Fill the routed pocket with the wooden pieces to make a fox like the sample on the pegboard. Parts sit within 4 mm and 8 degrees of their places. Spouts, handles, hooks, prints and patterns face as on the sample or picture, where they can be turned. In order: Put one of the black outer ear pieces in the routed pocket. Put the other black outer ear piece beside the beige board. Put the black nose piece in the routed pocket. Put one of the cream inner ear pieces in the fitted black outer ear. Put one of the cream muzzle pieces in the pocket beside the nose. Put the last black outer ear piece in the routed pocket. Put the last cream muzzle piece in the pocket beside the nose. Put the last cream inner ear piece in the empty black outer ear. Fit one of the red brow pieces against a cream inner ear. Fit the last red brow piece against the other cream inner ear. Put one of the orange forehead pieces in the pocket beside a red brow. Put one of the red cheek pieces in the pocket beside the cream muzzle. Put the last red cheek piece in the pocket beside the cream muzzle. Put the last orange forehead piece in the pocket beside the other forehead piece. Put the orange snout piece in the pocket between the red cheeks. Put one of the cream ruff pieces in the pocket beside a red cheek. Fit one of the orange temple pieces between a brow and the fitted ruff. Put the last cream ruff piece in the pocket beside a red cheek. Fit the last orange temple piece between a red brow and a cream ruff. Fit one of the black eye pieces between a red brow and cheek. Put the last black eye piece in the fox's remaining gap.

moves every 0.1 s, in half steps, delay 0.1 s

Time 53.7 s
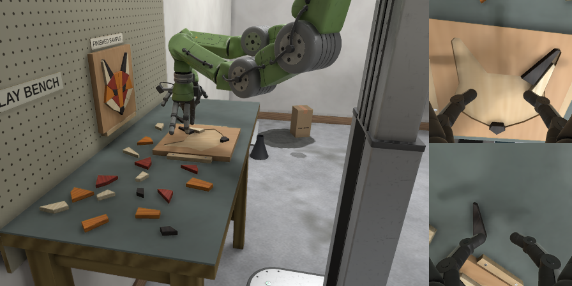C524 R471598575501600500583499556126t518399629i518603628m482521646r482471647e538529536 L474596508499600501506499600126t518600630i518396628m482459647r482541647e525542451

R464502469 L448498358498426498500
R484500485 L449502364498428498500
L449504364498428500500
L448506362498428500500
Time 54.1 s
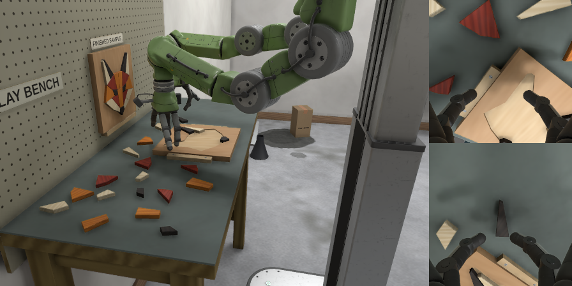C524 R464598570501600500583500556126t518401631i518604628m482521646r482471647e533529535 L463596479500600501456499590126t518599631i518396628m482459647r482541647e526547437

L448506362498428500500
R502498498 L453508373498434498500
L459508390498444498500
L469508419498460500500
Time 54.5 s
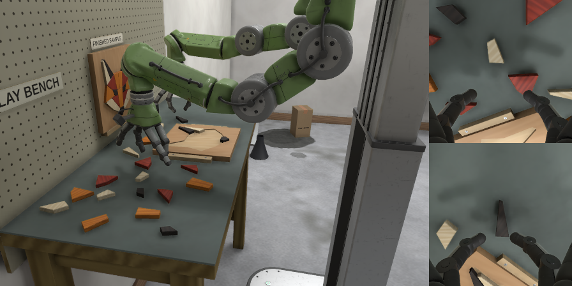C524 R464598570500600500583500556126t518401631i518604628m482521646r482471647e533529535 L453597453500600501419500559126t518599630i518396628m482459647r482541647e524549428

L482506447498472502500
L492502473
hold
L502498498500500500500
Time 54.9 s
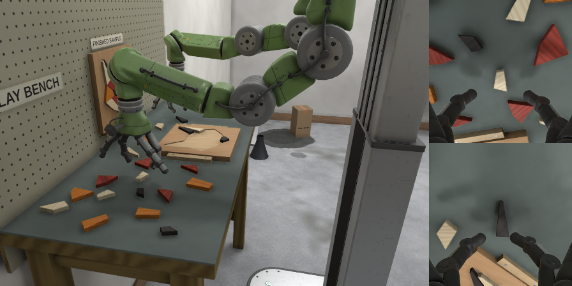C524 R464598570500600500583500556126t518401631i518604628m482521646r482471647e533529535 L449598443500600500410500544126t518599631i518396628m482459647r482541647e523549424

hold
Lm500508500r500492500
L502500500m500512500r500488500
Lm500512500r500488500
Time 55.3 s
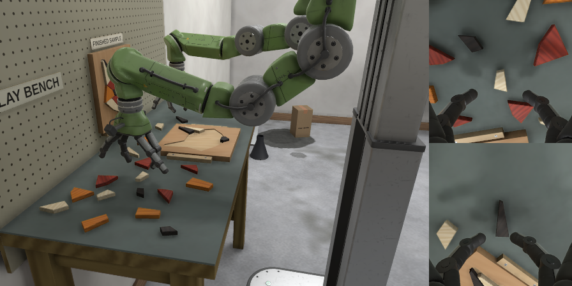C524 R464598570500600500583500556126t518401631i518604628m482521646r482471647e533529535 L449598443500600500410500544126t518599631i518396628m482462647r482538647e523549424

Lm500511500r500489500
hold
hold
hold
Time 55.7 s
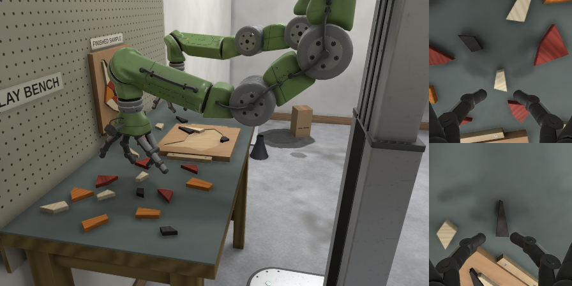C524 R464598570500600500583500556126t518401631i518604628m482521646r482471647e533529535 L449598443500600500410500544126t518599631i518396628m482474647r482526647e523549424

hold
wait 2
L502514500500498500500t500497503i500498498
L502530500500496500500
L502538500
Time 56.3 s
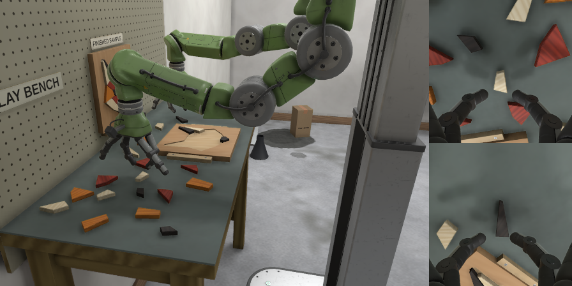C524 R464598570500600500583500556126t518401631i518604628m482521646r482471647e533529535 L449601443500600500410500544126t518598632i518396628m482475647r482525647e523549424

L502536500
L502528500
L504518499t500501500i500501500
hold
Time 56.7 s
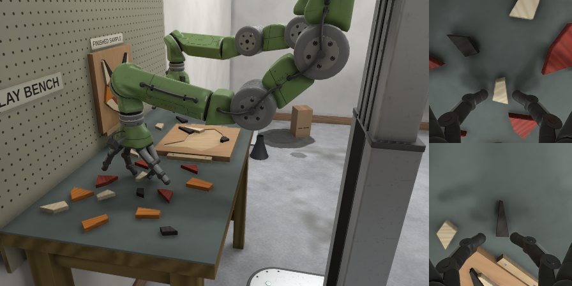C524 R464598570500600500583500556126t518401631i518604628m482521646r482471647e533529535 L449607444500600500410500543126t518596633i518395626m482475647r482525647e523551424

Lt500501499i500502501
Lt500503497i500501501
Li500502502
Lt500501500m500503501r500497501
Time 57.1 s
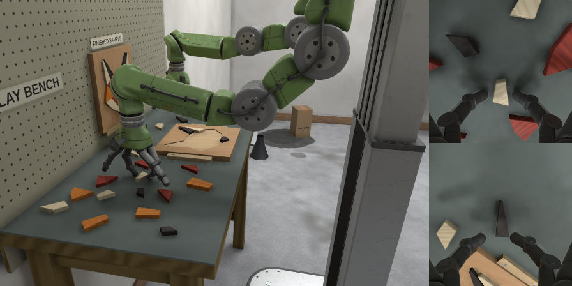C524 R464598570500600500583500556126t518401631i518604628m482521646r482471647e533529535 L449608444500600500410500543126t518599632i518397628m482475647r482525647e524552424

Lt500499501i500501501
Lt500500501
Lt500503497m500504500r500496500
Li500499500m500504500r500496500
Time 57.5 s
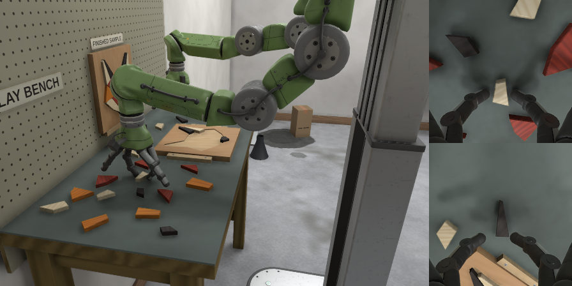C524 R464598570500600500583500556126t518401631i518604628m482521646r482471647e533529535 L449608444500600500410500543126t518600632i518398629m482478648r482522647e524552424

Lt500504497m500505500r500496500
Lt500501499i500499499m500505500r500495500
Lt500501499i500499499m500505499r500495499
Lt500501499i500498498m500505499r500495499
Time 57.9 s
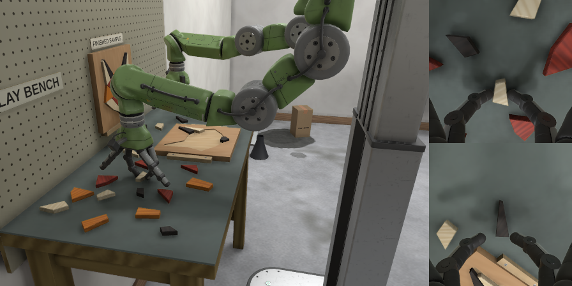C524 R464598570500600500583500556126t518401631i518604628m482521646r482471647e533529535 L449608444500600500410500543126t518603629i518398629m482483648r482518648e524552424

Lt500501499i500498498m500506499r500494499
Li500498498m500507498
Li500498498r500493498
Lm500507498
hold
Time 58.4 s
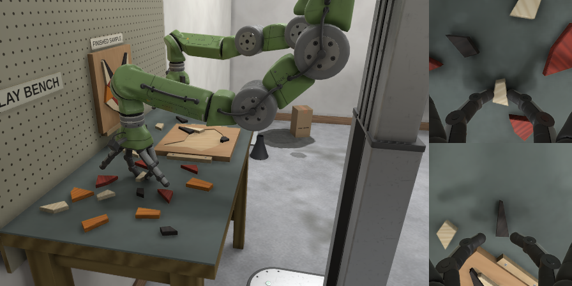C524 R464598570500600500583500556126t518401631i518604628m482521646r482471647e533529535 L449608444500600500410500543126t518604628i518398630m482484648r482516648e524552424

L502488498
L502476500500498500500
L505462505500492500500
L516454515500480500500
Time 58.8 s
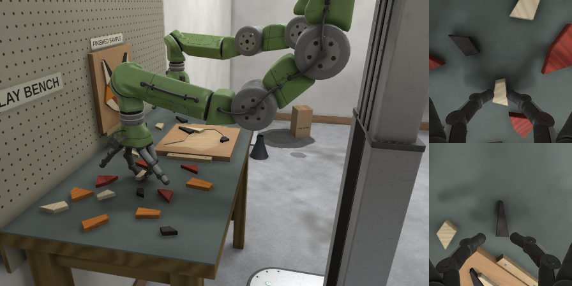C524 R464598570500600500583500556126t518401631i518604628m482521646r482471647e533529535 L449606444500600500409500542126t518604628i518397629m482484648r482516648e524551424

L537454535500452500500
L558464557500424500500
L574476574500402498500
L580486582500390498500
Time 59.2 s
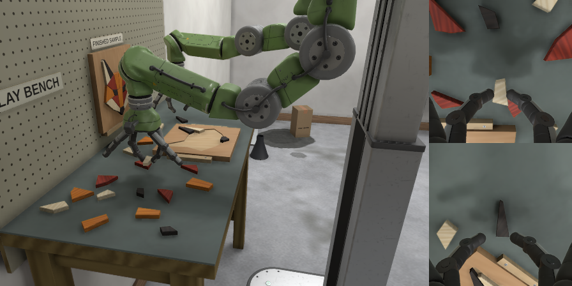C524 R464598570500600500583500556126t518401631i518604628m482521646r482471647e533529535 L456597450499600500401499512126t518604628i518397629m482484648r482516648e528551425

L582494584500388498500
L580498580502390500500
L577500579502392500500
L577502577502394498500
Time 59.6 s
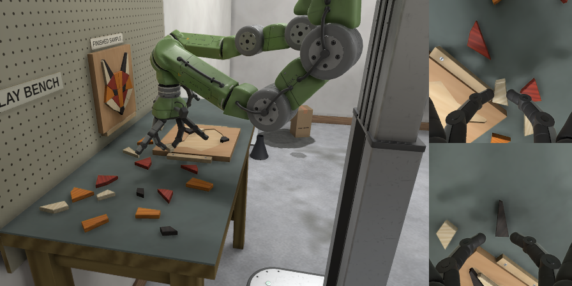C524 R464598570500600500583500556126t518401631i518604628m482521646r482471647e533529535 L472595467499600499421499439126t518604628i518397629m482484648r482516648e535555428

L579502579502394498500
L579502579502394500500
L577502579502392500500
L577504577502394500500
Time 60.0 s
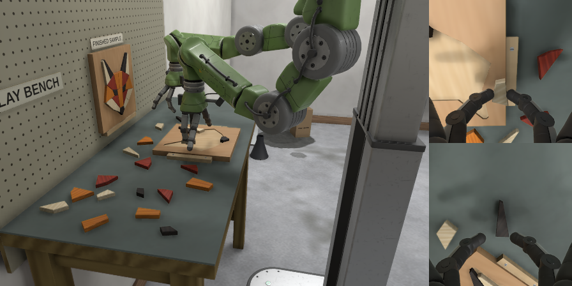C524 R464598570500600500583500556126t518401631i518604628m482521646r482471647e533529535 L487596484499600499484499401126t518604628i518397629m482484648r482516648e539558431

L569504571502404500500
L561504560502416498500
L545502545502438498500
L531502528502458500500
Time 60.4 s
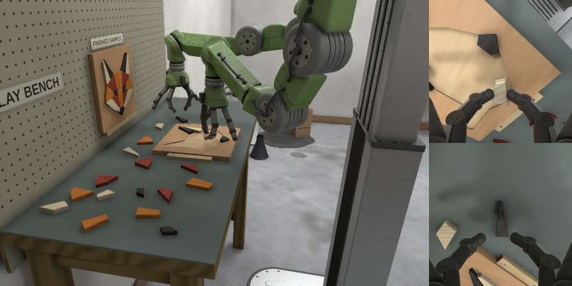C524 R464598570500600500583500556126t518401631i518604628m482521646r482471647e533529535 L501597498499600499550500414126t518604628i518397629m482484648r482516648e541559437

L517500513502480500500
hold
hold
hold
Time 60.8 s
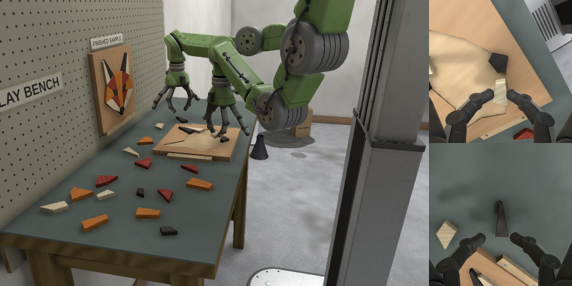C524 R464598570500600500583500556126t518401631i518604628m482521646r482471647e533529535 L506597503500600500566500425126t518604628i518397629m482484648r482516648e541559439

Rm500502500r500506500
hold
hold
Rr500503500
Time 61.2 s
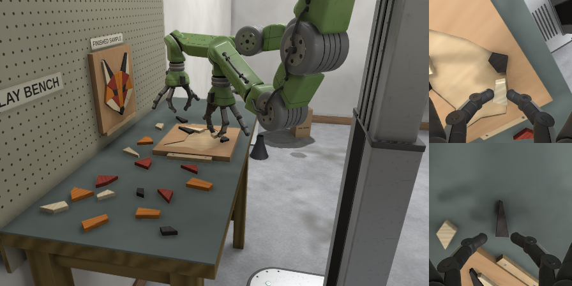C524 R464598570500600500583500556126t518401631i518604628m482522646r482474647e533529535 L506597502500600500566500425126t518604628i518397629m482484648r482516648e541559439

hold
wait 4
Rt500503503i500502498 L502508498500498500500
L501518496
Ri500502498 L501522496
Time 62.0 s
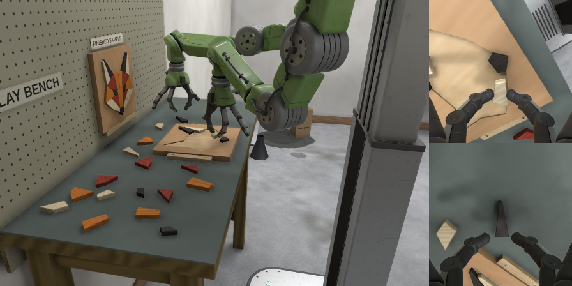C524 R464598570500600500583500556126t518402631i518604628m482523646r482477647e533529535 L505598502500600500566500425126t518604628i518397629m482484648r482516648e541559438

R502500498i500502498 L502520498
R502514498500498500500t500501501 L502516500
R504528499 L502514498
R504538499 L502508498
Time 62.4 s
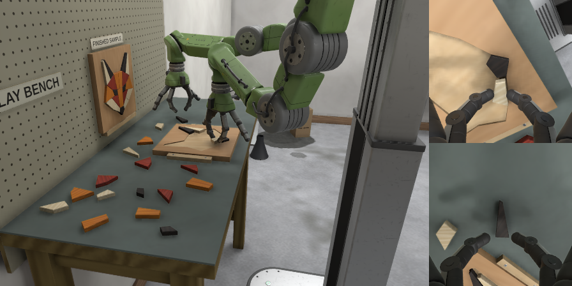C524 R464599570500600500582500557126t518404634i518606626m482523646r482477647e532529535 L506602502500600499566499425126t518604628i518397629m482484648r482516648e542560438

R502536500t500499500 L503504497
R502528498 L506500499
R502516498t500498499 L507500496
R502506498t500497497 L505498497
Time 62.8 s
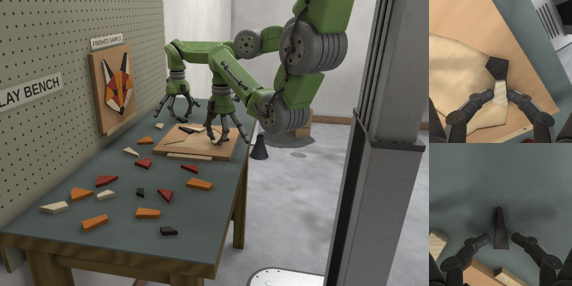C524 R464607570501600500582500557126t518404634i518607625m482523646r482477647e532532535 L506604502500600500566500425126t518604628i518397629m482484648r482516648e542560437

Rt500496497
Rt500497498
Rt500499500
Rt500498498 Li500498498m500496500r500504500
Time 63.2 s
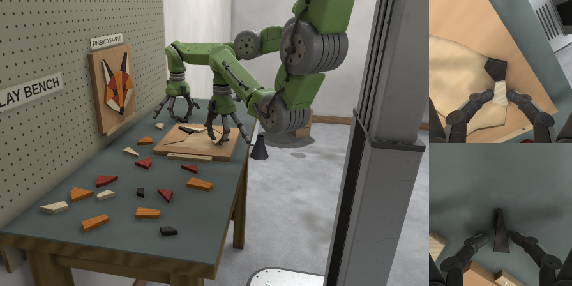C524 R464608570500600500582500557126t518400631i518607625m482523646r482477647e532532535 L506604502500600500566500425126t518604628i518397629m482484648r482516648e542560437

Rt500496496 Lm500495500r500505500
hold
Rt500499499 Lm500495500r500505500
Lm500496500r500504500
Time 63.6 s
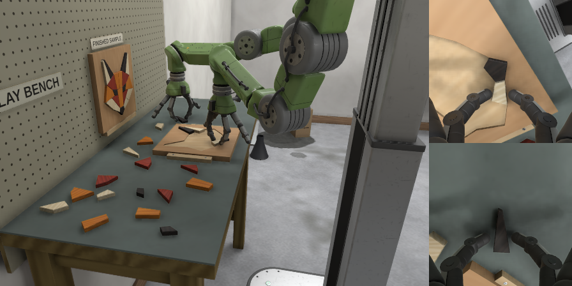C524 R464608570500600500582500557126t518397628i518607625m482523646r482477647e532532535 L506604502500600500566500425126t518604628i518397629m482480648r482520648e542560437

Lm500496500r500504500
Rt500501501 Lm500496500r500504500
Lm500496500r500504500
Li500498498r500504500
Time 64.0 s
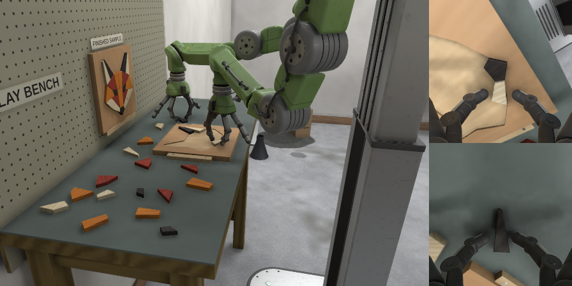C524 R464608570500600500582500557126t518397629i518607625m482523646r482477647e532532535 L506604502500600500566500425126t518604628i518397629m482475648r482525648e542560437

Lm500496500r500504500
Lr500504500
Lm500496500r500504500
Lt500499501i500498498m500496500r500504500
Rm500497501r500503501 Lr500504500
Lm500496499r500504499
Li500498498m500496499r500504499
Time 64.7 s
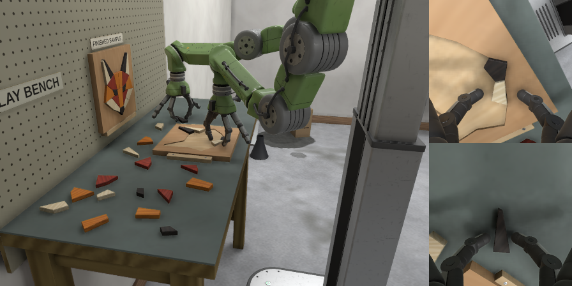C524 R464608570500600500582500557126t518398629i518607625m482522647r482478647e532532535 L506604502500600500566500425126t518603628i518397628m482468648r482533648e542560437

Rm500496500r500504500 Lm500496499r500504499
Rm500496500r500505500 Li500498498m500495500r500505500
Rm500495499 Li500498498m500495500r500505500
Rm500495499r500505499 Lm500495500r500504500
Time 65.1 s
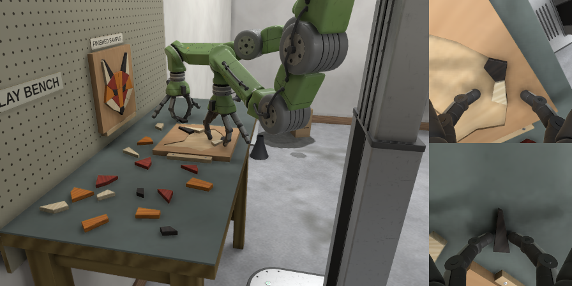C524 R464608570500600500582500557126t518398629i518607625m482518647r482483647e532532535 L506604502500600500566500425126t518603629i518396628m482463647r482538647e542560437

Li500498498
Rm500495499r500506498 Li500498498
Rr500506498 Li500498498
Rm500496500r500507498
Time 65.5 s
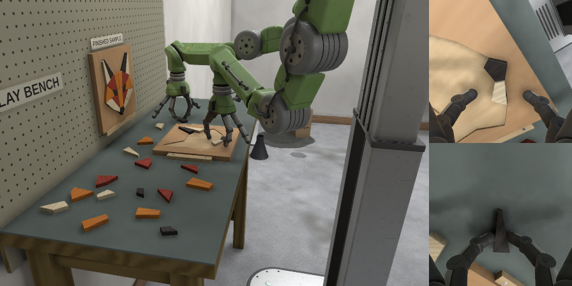C524 R464608570500600500582500557126t518398629i518607625m482516647r482485647e532532535 L506604502500600500566500425126t518603629i518394626m482459647r482541647e542560437

Rm500495499
hold
Rm500493498r500507498
L502492498
